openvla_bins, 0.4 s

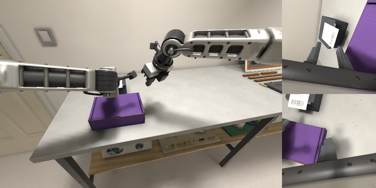R 35 -50 489, -29 47 83, 82 -33 47, 0. L -129 -50 505, -15 -7 99, 9 99 9, 41. Base. Head -11 36. Camera 388, 0 -81 -58

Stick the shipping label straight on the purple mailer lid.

128 128 128 128 128 128 0 124 139 162 128 128 128 95 128 128 128 128 128
